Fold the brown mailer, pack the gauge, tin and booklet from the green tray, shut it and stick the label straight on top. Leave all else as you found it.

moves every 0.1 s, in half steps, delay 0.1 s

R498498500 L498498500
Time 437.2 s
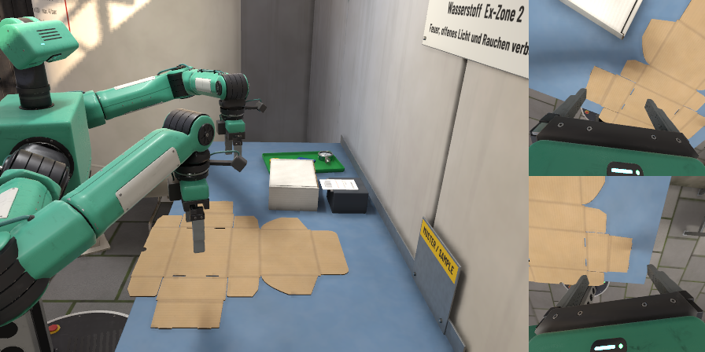C524 R466615430501600501528501404110e412590361 L478618540500600501529501404110e429577618

R498494500 L498494500
R496486503e502486502 L496486503e502490498
R496474503e502472500 L496474503e502476500
R496462503e500460500 L496462503e502464498
R496454501e502456502 L498454500e501460496
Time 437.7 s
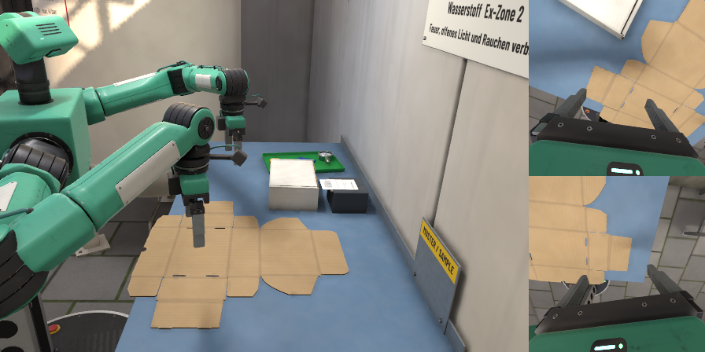C524 R466611430500600501528501404110e412587361 L478614540500600501529501404110e429574618

R498446500e504454501 L498450500e501458496
R498450500e502452502 L498450500e502456498
R498454502e502452502 L496452503e502458498
R496454503e502454502 L496456503e502460498
R496456503e502456502 L498458502e502460498
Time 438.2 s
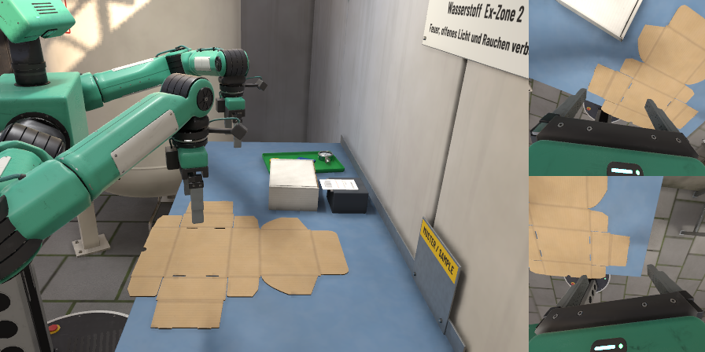C524 R466598430500600501528501404110e412575361 L478601540500600501529501404110e429562618

R498456500e502456500 L498458500e502460498
R498458500e500456500 L496456501e502460498
R496458501e500456500 L496456501e502460498
R496454503e502454502 L498456502e502458498
R496454503e502454502 L498456502e502458498
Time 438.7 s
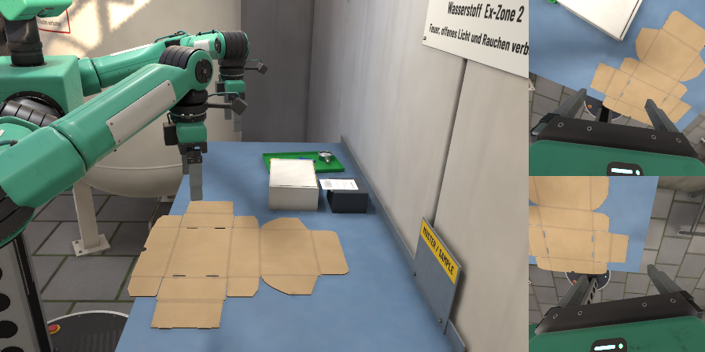C524 R466586430500600501528501404110e412564361 L478589540500600501529501404110e429550618

R498456502e502454502 L496456503e502460498
R498456500e502456502 L496458501e502460498
R496454501e502456502 L496456501e502460498
R496460503e500458500 L498460502e502462498
R496470503e500462500 L498470502e502468500
